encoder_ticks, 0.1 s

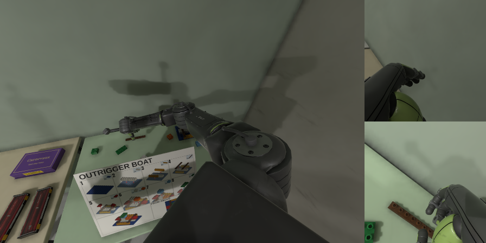R joints 63 28 -87 63 33 -63 86, 628 -243 49, 0 0 -100, 84 -54 0, 15, tips 17 26 106, 17 68 108, 6 43 74, -10 40 66, -21 39 59. L joints 60 27 -10 109 47 -86 87, 576 165 556, 41 -84 -37, -89 -45 4, 96, tips 15 12 123, 21 -106 124, 4 -106 125, -13 -107 122, -28 -104 102. Torso joints 459. Base. Head -50 46. Camera 77 -61 689, 45 -53 -72, -76 -65 0
2767,2367,1060,2765,2427,1335,3026,15,17,26,106,17,68,108,6,43,74,-10,40,66,-21,39,59,2735,2359,1936,3284,2585,1069,3034,96,15,12,123,21,-106,124,4,-106,125,-13,-107,122,-28,-104,102,459,0,0,2048,1481,2570

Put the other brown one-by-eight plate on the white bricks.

2766,2347,1053,2737,2421,1326,3053,15,17,26,106,17,68,108,6,43,74,-10,40,66,-21,39,59,2735,2359,1937,3285,2585,1069,3034,96,15,12,123,21,-106,124,4,-106,125,-13,-107,122,-28,-104,102,459,0,0,2048,1482,2570
